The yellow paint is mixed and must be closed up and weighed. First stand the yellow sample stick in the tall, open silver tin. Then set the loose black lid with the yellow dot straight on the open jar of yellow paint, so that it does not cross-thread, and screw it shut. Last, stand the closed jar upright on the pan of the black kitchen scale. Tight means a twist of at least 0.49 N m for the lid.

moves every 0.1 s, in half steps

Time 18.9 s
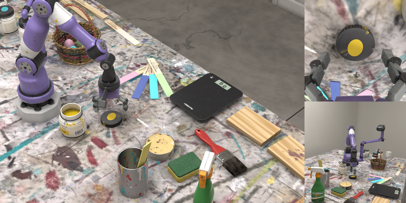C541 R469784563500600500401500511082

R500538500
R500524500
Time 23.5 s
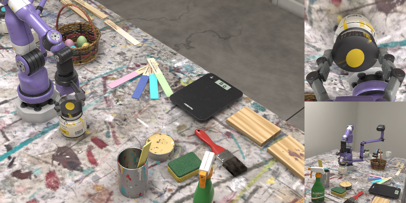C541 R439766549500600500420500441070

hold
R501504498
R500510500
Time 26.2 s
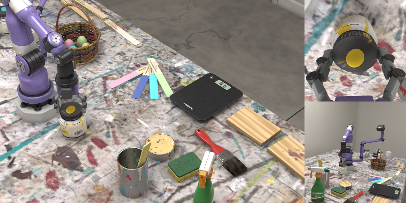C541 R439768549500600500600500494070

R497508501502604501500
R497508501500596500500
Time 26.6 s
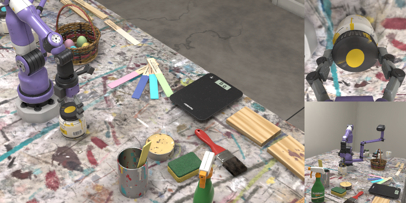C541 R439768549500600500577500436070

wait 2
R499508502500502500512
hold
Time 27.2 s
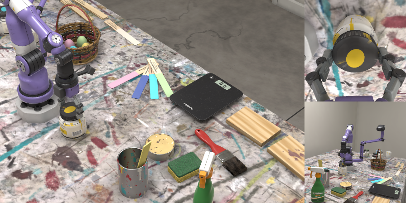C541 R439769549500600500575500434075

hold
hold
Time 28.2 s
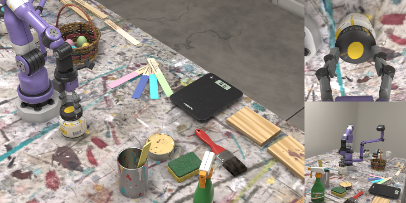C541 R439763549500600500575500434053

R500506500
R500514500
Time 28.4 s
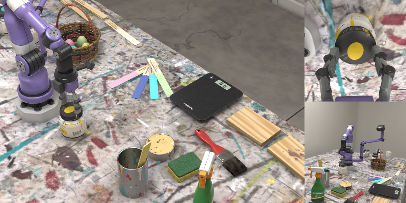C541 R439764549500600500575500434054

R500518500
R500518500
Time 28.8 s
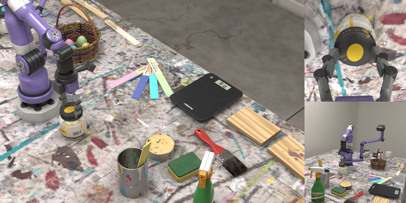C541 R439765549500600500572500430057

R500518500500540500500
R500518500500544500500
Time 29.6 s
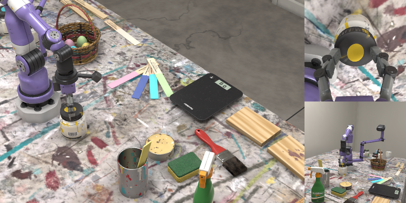C541 R439765549501600500515500401056

R496518502501548503500
R498518503500546500500
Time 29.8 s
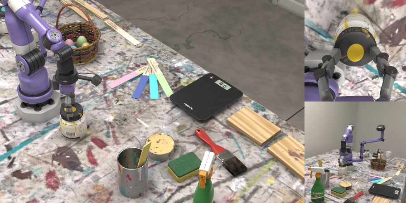C541 R439765549500600500498500400055

R498518503502544501500
R497518501502546501500
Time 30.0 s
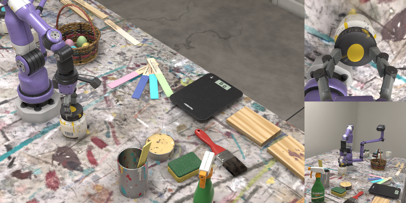C541 R439765549500600500483500402055

R497518501500536500500
R496518502500520500500
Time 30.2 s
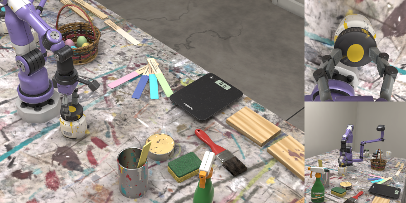C541 R439765549501600499472500404055

R496516502
hold
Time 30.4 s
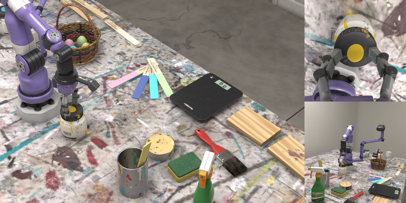C541 R439765549501600499471500404055

hold
R496508502501502503524
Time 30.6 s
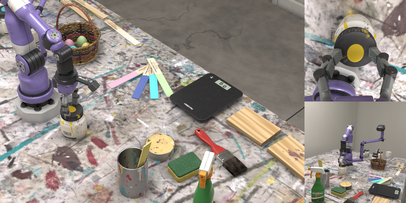C541 R439765549501600499471500404054

R496500502501500503500
R496488502500492507500
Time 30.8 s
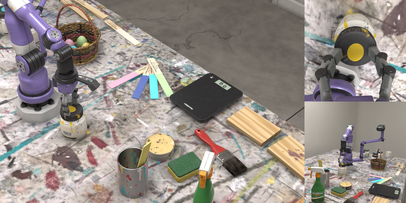C541 R439764549500600499472499404052

R498478503497480512500
R501478503493460522500
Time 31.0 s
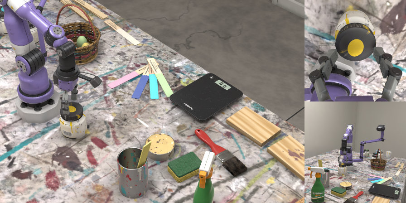C541 R439762549494600497483496402074

R501486503489440531500
R501492503486430536500
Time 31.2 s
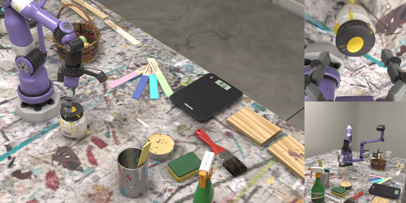C541 R439760550483598489509491401081

R501496503484424539500
R502496501483424544500
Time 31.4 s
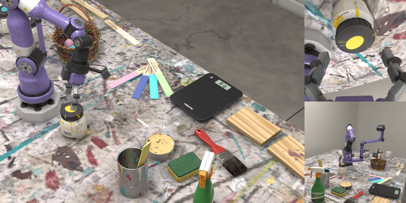C541 R439760550473593476539488409082

R502494501480424544500
R503494499479428543500
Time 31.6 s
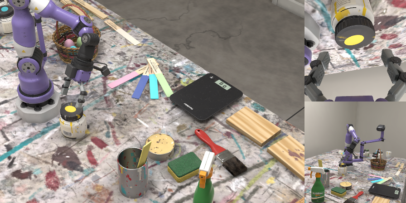C541 R439759550467585460566490425082

R503494499478434541500
R503496499483452532500
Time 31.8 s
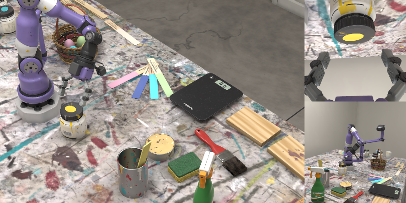C541 R440759550466576445582496443082

R503496499488470521500
R502498501493486510500
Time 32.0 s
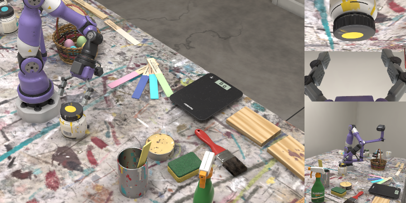C541 R440758550466572439587500451082

hold
hold
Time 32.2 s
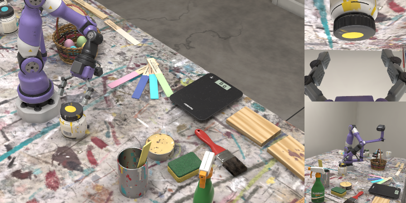C541 R440758550466571439587500451082

R498506499
R499512497
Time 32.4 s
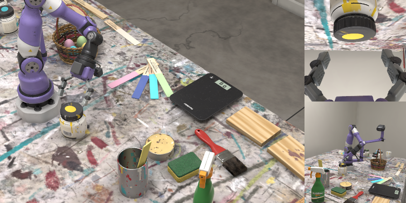C541 R440759550466571439587500451082

R498520496
R498528496
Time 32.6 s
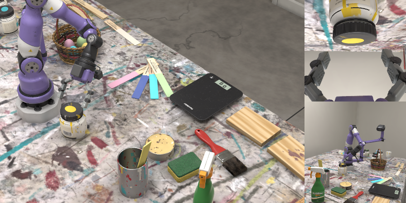C541 R440761550466571439587500451082

R496532495503500499500
R497530493
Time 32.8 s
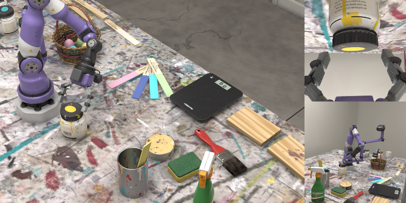C541 R439766549466572440587500451082

R498522496
R498512499
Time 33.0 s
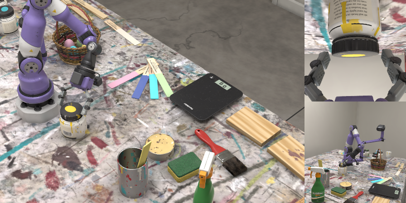C541 R439768549466572440587500451082

R500506500
hold
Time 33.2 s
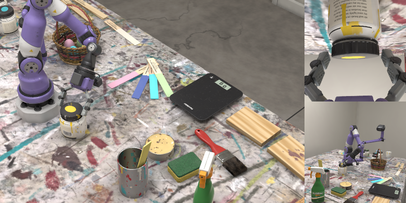C541 R439768549466572440587500451082

hold
R500500500500500500460
R500500500500500500460
R500500500500500500460
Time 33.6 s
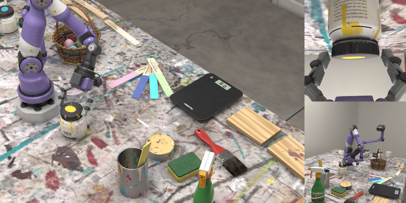C541 R439768549466572440587500451082

hold
R500500500500500500460
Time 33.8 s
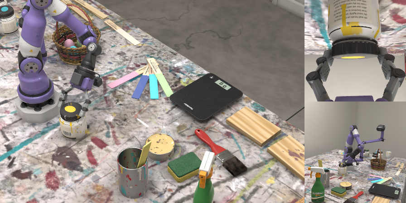C541 R439768549466572440587500451070

R500500500500500500490
R501500498500500500490
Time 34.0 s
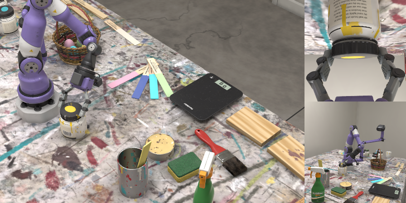C541 R439768549466572440587500451069

R501500498500500500490
hold
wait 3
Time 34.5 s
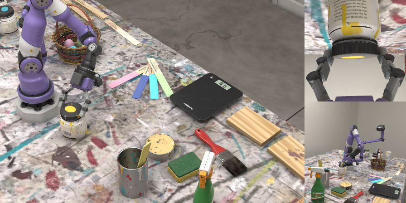C541 R439768549466572440587500451069

R500490500
R500478500498498499500
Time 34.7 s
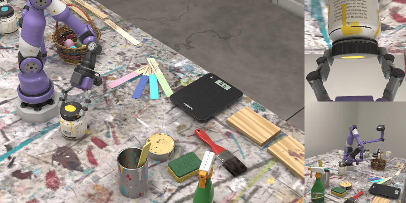C541 R439767549466572440587500451069

R509462504500494500500
R521450509500488500500
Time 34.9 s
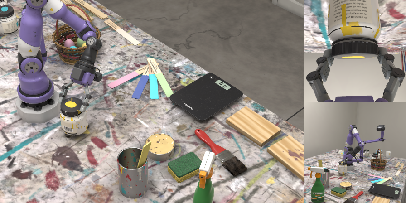C541 R441762549468573439589500454069

R544452517498476499500
R567458522497464501500
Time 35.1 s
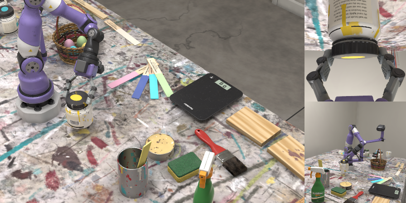C541 R447757551476572435593500464069

R581466527499454502500
R587474531500448500500
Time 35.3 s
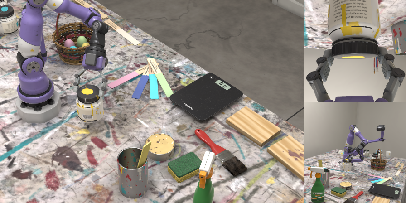C541 R453754554484572433597500477069

R592480535498446499500
R595484534500446500500
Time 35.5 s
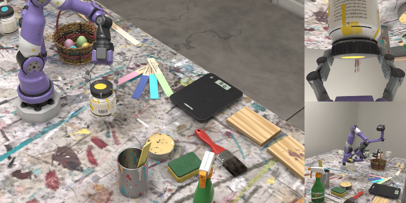C541 R466751559501572430600500503069

R595490534501444498500
R596492537501444498500
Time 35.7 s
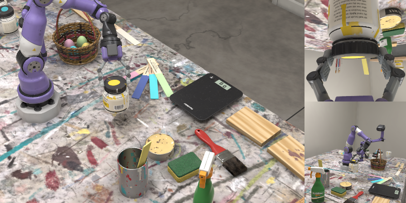C541 R477750562516572433597500524069

R596494537500444500500
R597496535501444498500
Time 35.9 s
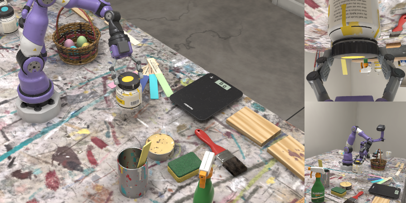C541 R487750566529572437590501543069

R597494535499444497500
R596494537499444497500
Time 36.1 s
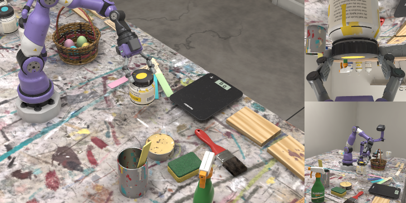C541 R498749570542572445579501561069

R594496538501444498500
R594496538501444498500
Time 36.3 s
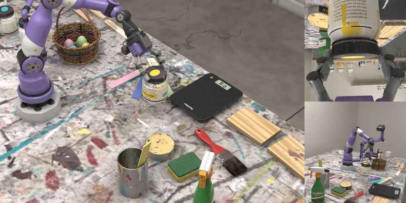C541 R508749574553572455564501576069

R596496537501444498500
R596498537501444498500
